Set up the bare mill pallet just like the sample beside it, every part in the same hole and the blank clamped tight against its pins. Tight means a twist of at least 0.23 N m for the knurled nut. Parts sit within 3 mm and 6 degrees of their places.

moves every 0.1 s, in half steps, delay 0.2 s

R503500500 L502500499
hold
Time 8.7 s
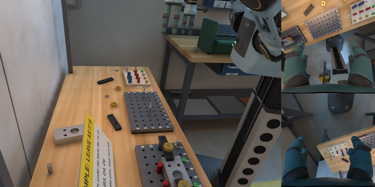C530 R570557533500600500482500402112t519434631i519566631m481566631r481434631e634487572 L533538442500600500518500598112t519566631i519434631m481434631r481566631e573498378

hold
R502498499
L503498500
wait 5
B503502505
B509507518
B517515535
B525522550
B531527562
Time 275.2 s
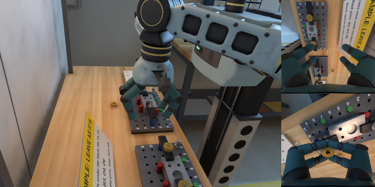C530 R517607450500600500481500402000t519492607i519507608m481508608r481492608e510547526 L513568346500600500402500482064t519540624i519461624m481460624r481540624e580525311

hold
hold
R501500502
hold
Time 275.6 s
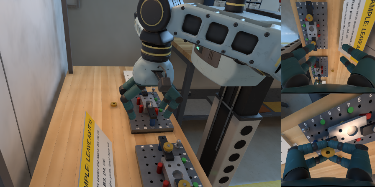C530 R517608450500600500482500402000t519492607i519507608m481508608r481492608e510548526 L513569346500600500402500482064t519540624i519461624m481460624r481540624e580525311

hold
hold
R503500503
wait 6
R498502501
R497504503
R495506504
R495506504
R495506504
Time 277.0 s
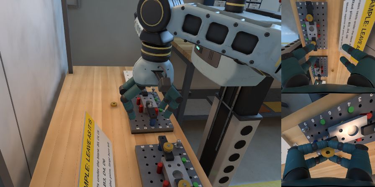C530 R517609451500600500482500402000t519492607i519507608m481508608r481492608e510548527 L513568346500600500402500482064t519540624i519461624m481460624r481540624e580525311

R497506503
R498506501
R501506502
hold
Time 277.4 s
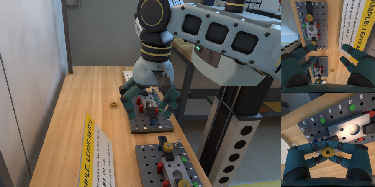C530 R516610451500600500482500402000t519492607i519507608m481508608r481492608e510548527 L513568346500600500402500482064t519540624i519461624m481460624r481540624e580525311

hold
hold
R501504502
R501510502
R501514502
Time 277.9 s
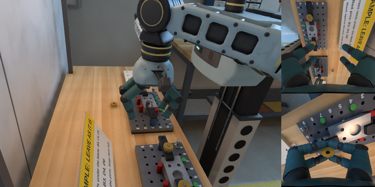C530 R516611451500600500482500402000t519492607i519507608m481508608r481492608e511549527 L513568346500600500402500482064t519540624i519461624m481460624r481540624e580525311

R501514502501502502500
R503510500500524500500
R501504502500552500500
R501502502498592501500
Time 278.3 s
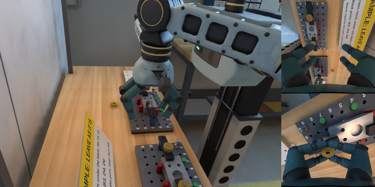C530 R516613451500600500481500402000t519492608i519507608m481508608r481492608e510550526 L513568346500600500402500482064t519540624i519461624m481460624r481540624e580525311

R501502502498624501500
R501502502500646500500
R501502502500656500500
R501502502500662500500
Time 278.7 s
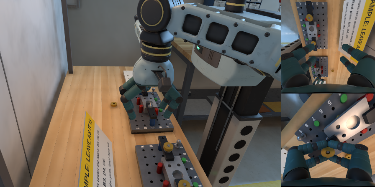C530 R516613451500600500438500421000t519492608i519507608m481508607r481492608e511552527 L513568346500600500402500482064t519540624i519461624m481460624r481540624e580525311

R501502502500662500500
R501502502498664501500
R501502502498664501500
R501502502500664500500
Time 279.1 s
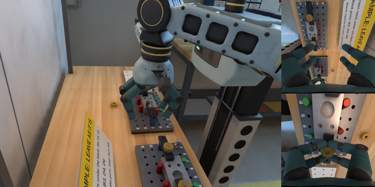C530 R516613451500600500401500484000t519492607i519507608m481508607r481492608e512554527 L513568346500600500402500482064t519540624i519461624m481460624r481540624e580525311

R501502502500664500500e506516500
R501502502500664500500
R501502502500662500500
R501502502500662500500
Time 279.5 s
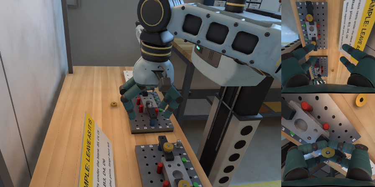C530 R516613451500600500424500565000t519492607i519507608m481508607r481492608e513558527 L513568346500600500402500482064t519540624i519461624m481460624r481540624e580525311

R501502502500662500500
R501502502500664500500
R501502502500664500500
R501502502501664502500
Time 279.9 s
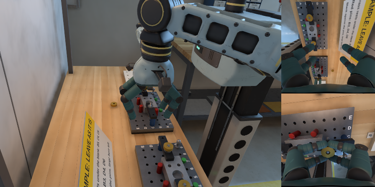C530 R516613451500600500512500599000t519492607i519507608m481508607r481492608e515562527 L513568346500600500402500482064t519540624i519461624m481460624r481540624e580525311

R501502502500664500500
R501502502500664500500
R501502502500664500500
R501502502500662500500
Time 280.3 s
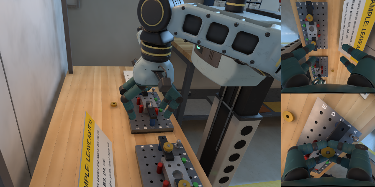C530 R516613451500600500577500563000t519492607i519507608m481508607r481492608e516565527 L513568346500600500402500482064t519540624i519461624m481460624r481540624e580525311

R501502502500662500500
R501502502500664500500
R501502502500660500500
R501502502500640500500
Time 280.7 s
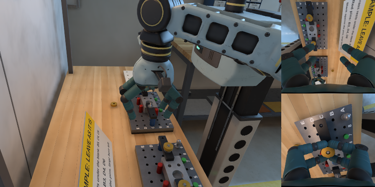C530 R516613451500600500596500471000t519492607i519507608m481508607r481493608e519571526 L513568346500600500402500482064t519540624i519461624m481460624r481540624e580525311

R501502502500612500500
R501502502500576500500t500500499i500498498m500499499r500502498
R501502502500544500500t500496501i500505500m500504501r500496500
Rt500493502i500509501m500508502r500492501
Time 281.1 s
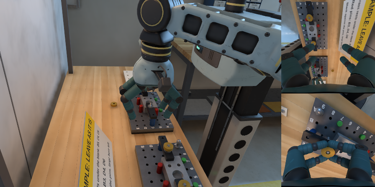C530 R516613451500600500553500415000t519492607i519507608m481508607r481493608e522575525 L513568346500600500402500482064t519540624i519461624m481460624r481540624e580525311

Rt500493502i500509501m500508502r500492501
R501500502t500494501i500509501m500508501r500492501
R501498502500502500500t500497500
Rt500499500i500501500m500501500r500499500
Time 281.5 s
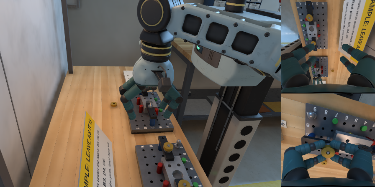C530 R516614451500600500541500409014t519485609i519515609m481515609r481485609e522576525 L513569346500600500402500482064t519540624i519461624m481460624r481540624e580525311

Rt500501500
R501500502500496500500
R501500502500476500500i500499500m500499500
R501498502500448500500
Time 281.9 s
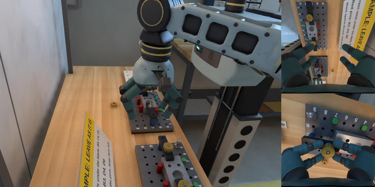C530 R516613451500600500541500409017t519484609i519517609m481517609r481483609e522576525 L513568346500600500402500482064t519540624i519461624m481460624r481540624e580525311

R503498503500410500500
R503498503500376500500
R501498502500354500500
R500498503500344500500
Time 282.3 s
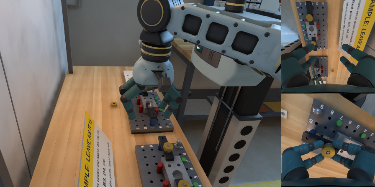C530 R516613451500600500572500431017t519484609i519517609m481516609r481483609e521573526 L513568346500600500402500482064t519540624i519461624m481460624r481540624e580525311

R500496503500342500500
R500496503500340500500
R501498502500340500500
R501498502500340500500
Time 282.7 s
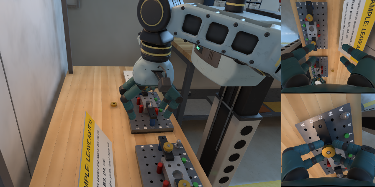C530 R516613451500600500600500508016t519484609i519517609m481516609r481483609e518569527 L513568346500600500402500482064t519540624i519461624m481460624r481540624e580525311

R501498502500340500500
R501498502500340500500
R501500502500338500500e486468502
R501500502500338500500
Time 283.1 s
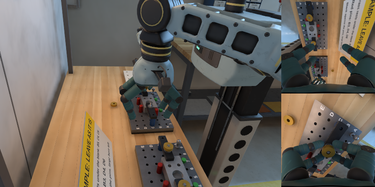C530 R516613451500600500559500581016t519484609i519517609m481516609r481483609e516564527 L513568346500600500402500482064t519540624i519461624m481460624r481540624e580525311

R501500502500338500500
R501498502500340500500
R501498502500340500500
R503498500500340500500
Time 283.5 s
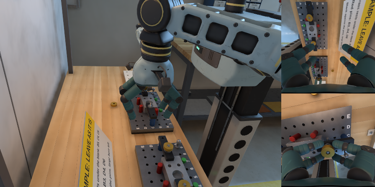C530 R516613451499600500476500597016t519484609i519517609m481516609r481483609e514560527 L513568346500600500402500482064t519540624i519461624m481460624r481540624e580525311

R503500500500338500500
R503500500500338500500
R501500502502340499500
R501498502502340499500
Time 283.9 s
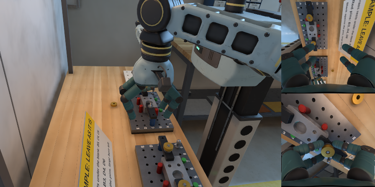C530 R516613451499600500411500545016t519484609i519517609m481516609r481483609e513557527 L513568346500600500402500482064t519540624i519461624m481460624r481540624e580525311

R501498502500340500500
R501500502500338500500
R503500503500338500500
R503500503500342500500t500505500i500495500m500495500r500505500
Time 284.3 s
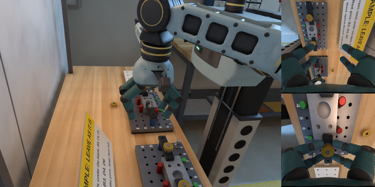C530 R516613451500600500408500461016t519484609i519517609m481516609r481483609e512554527 L513569346500600500402500482064t519540624i519461624m481460624r481540624e580525311

R503498503500364500500
R501498502500392500500t500505500i500495500m500495500r500505500
R501498502500432500500t500503500i500495500m500495500r500505500
R501500502502472499500t500499500i500500499m500495500r500505500
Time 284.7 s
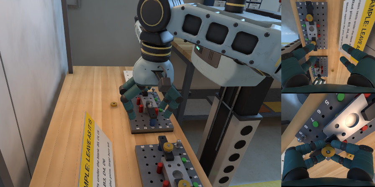C530 R516613451500600500455500411009t519488609i519513609m481513609r481487609e511552527 L513568346500600500402500482064t519540624i519461624m481460624r481540624e580525311

R501500502500514500500i500501500m500495500r500499500e497492497
R501500502500552500500m500495500
R501500502500592500500t500501499i500499499m500499499r500502499
R503500503500626500500t500503498i500496498m500497497r500505498
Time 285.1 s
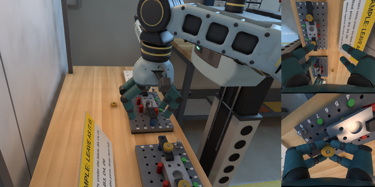C530 R516613451500600500468500405008t519488609i519512609m481509610r481489609e511551527 L513568346500600500402500482064t519540624i519461624m481460624r481540624e580525311

R503500503500648500500t500505497i500493496m500495495r500508496
R503500503500660500500t500505497i500493496m500494495
R503498500498664501500
R503498500498664501500t500504498
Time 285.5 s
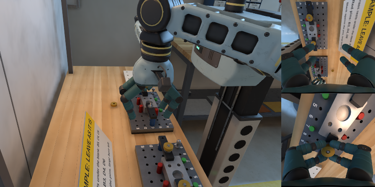C530 R516613451500600500412500453005t519489608i519510608m481508609r481492608e511553527 L513568346500600500402500482064t519540624i519461624m481460624r481540624e580525311

R503498500498664501500
R501498502500664500500
R500498500500664500500
R500498500500664500500
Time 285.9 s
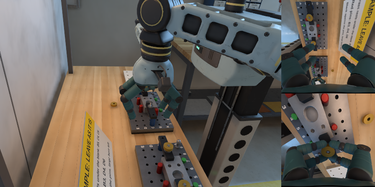C530 R516613451500600500408500538004t519490608i519510608m481507608r481492608e513556527 L513568346500600500402500482064t519540624i519461624m481460624r481540624e580525311

R500498500500664500500
R500498500500666500500
R500498500500666500500
R500498500501666502500
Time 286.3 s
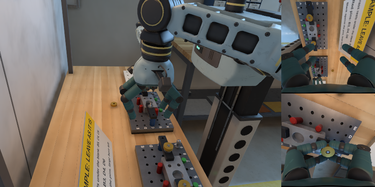C530 R516613451500600500471500596004t519490608i519510608m481507608r481492608e514560528 L513568346500600500402500482064t519540624i519461624m481460624r481540624e580525311

R498498501501664502500
R500498503500664500500e509520495
R500498503500664500500
R500498503500664500500
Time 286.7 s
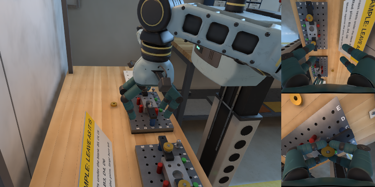C530 R516613451500600500555500583004t519490608i519510608m481507608r481492608e516564527 L513568346500600500402500482064t519540624i519461624m481460624r481540624e580525311

R500498503500664500500
R500500503500664500500
R500500503500666500500
R500498503500666500500
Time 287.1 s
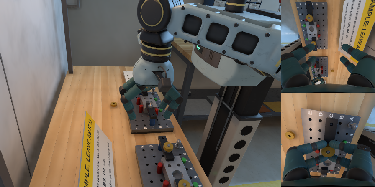C530 R516613451500600500598500521004t519490608i519510608m481507608r481492608e517567527 L513569346500600500402500482064t519540624i519461624m481460624r481540624e580525311

R503498503500664500500
R503498503500660500500
R503498503498640501500
R503498503498612501500t500503498i500496497m500497498r500503498
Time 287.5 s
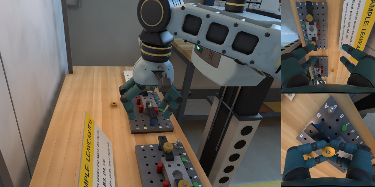C530 R516613451500600500578500438004t519490608i519510608m481507608r481493608e520572526 L513569346500600500402500482064t519540624i519461624m481460624r481540624e580525311

R503498503498576501500t500501499i500499499m500499499r500501499
R503498503500544500500t500499500i500501500m500501500r500499500
Rt500497500i500503500m500503500r500497500
R501500502500508500500t500495500i500505500m500505500r500495500
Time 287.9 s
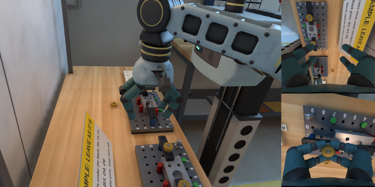C530 R516613451500600500528500404005t519489609i519511609m481508609r481492609e523576525 L513569346500600500402500482064t519540624i519461624m481460624r481540624e580525311

Rt500494500i500506500m500508500r500492500
Rt500495500i500506500m500508499r500491500
Rt500498500i500503500r500495500
Ri500500501m500501500r500499500
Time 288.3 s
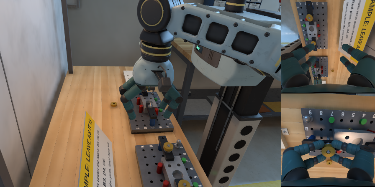C530 R516613451500600500524500403016t519484609i519516609m481514609r481486609e523577525 L513568346500600500402500482064t519540624i519461624m481460624r481540624e580525311

R501498502500496500500t500501500i500499500
R501498502500476500500
R504498502500448500500i500499500
R503500500500408500500
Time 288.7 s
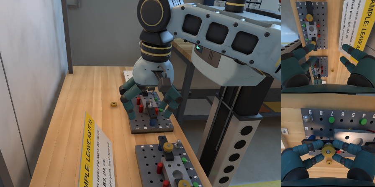C530 R516613451500600500525500403018t519483609i519517609m481517609r481484609e523577525 L513569346500600500402500482064t519540624i519461624m481460624r481540624e580525311

R501500502500374500500
R501500502500350500500
R501498502500340500500
R503498503500336500500
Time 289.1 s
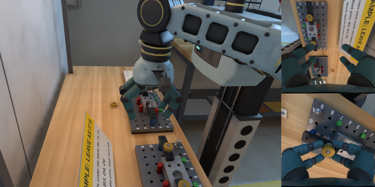C530 R516613451500600500575500434017t519484609i519516609m481517609r481484609e520573526 L513569346500600500402500482064t519540624i519461624m481460624r481540624e580525311

R501498502500336500500
R501498502500336500500
R501500502500336500500
R503500503500336500500
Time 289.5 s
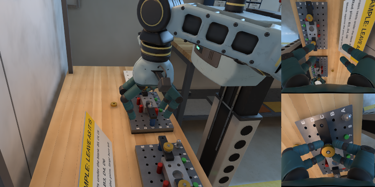C530 R516613451500600500599500516017t519484609i519516609m481517609r481484609e518568527 L513568346500600500402500482064t519540624i519461624m481460624r481540624e580525311

R503500503500336500500
R501498502500334500500
R501498502500334500500
R501498502500334500500e486468502
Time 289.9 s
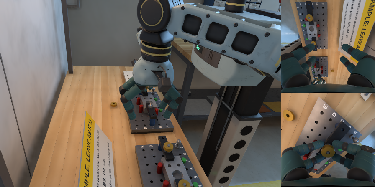C530 R516613451500600500550500586017t519484609i519516609m481517609r481484609e516564527 L513568346500600500402500482064t519540624i519461624m481460624r481540624e580525311

R501500502500336500500
R501498502500336500500
R501498502500336500500
R501498502500336500500
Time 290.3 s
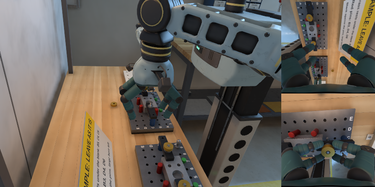C530 R516613451500600500475500597017t519484609i519516609m481517609r481484609e514560527 L513569346500600500402500482064t519540624i519461624m481460624r481540624e580525311

R501500502500336500500
R501500502500336500500
R501500502500336500500
R501500502500334500500
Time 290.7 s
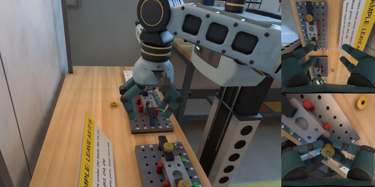C530 R516613451499600500405499532017t519484609i519516609m481517609r481484609e513556527 L513568346500600500402500482064t519540624i519461624m481460624r481540624e580525311

R501498502502334499500
R501498502502334499500
R501498502500340500500t500504500i500495500m500495500r500505500
R501500502500360500500
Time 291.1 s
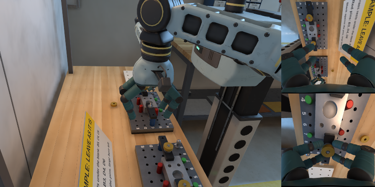C530 R516613451500600500416500446017t519484609i519516609m481517609r481484609e511553527 L513568346500600500402500482064t519540624i519461624m481460624r481540624e580525311

R503500503500388500500t500505500i500495500m500495500
R501500502500430500500t500505500i500495500m500495500r500505500
R501500502500472500500t500499500i500499500m500495500r500505500
R501500502500514500500i500500499m500495500r500499500e497492497
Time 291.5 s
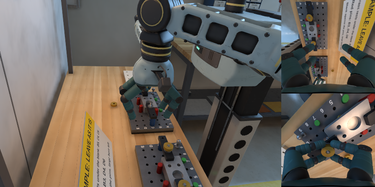C530 R516613451500600500462500407008t519488609i519512609m481512609r481488609e511551527 L513568346500600500402500482064t519540624i519461624m481460624r481540624e580525311

R501500502500552500500i500501499m500495500
R503500503500592500500t500500501i500499499m500499499r500501499
R503500503500626500500t500503499i500496498m500498497r500504498
R503498503500648500500t500504498i500494497m500496496r500507497
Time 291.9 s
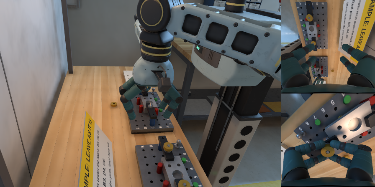C530 R516613451500600500450500413009t519487609i519512609m481508610r481488609e511550527 L513569346500600500402500482064t519540624i519461624m481460624r481540624e580525311

R503498503500658500500t500505497i500493496m500493495r500507496
R503498500498662501500
R503498500498664501500r500505497
R503498500498664501500r500506497
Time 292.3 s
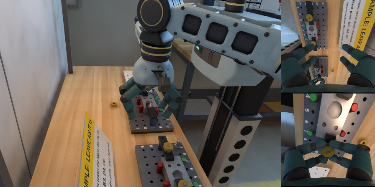C530 R516613451500600500403500476004t519489608i519509608m481507608r481492608e512554527 L513568346500600500402500482064t519540624i519461624m481460624r481540624e580525311

R503498500500664500500
R501498502500664500500i500494497
R500498500500664500500
R500498500501664502500
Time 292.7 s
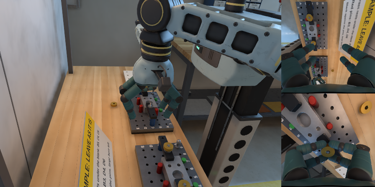C530 R516613451500600500420500560004t519489608i519509608m481507608r481493608e513557527 L513568346500600500402500482064t519540624i519461624m481460624r481540624e580525311

R500498500501664502500
R500498500500664500500
R500500500500664500500
R500500500500664500500
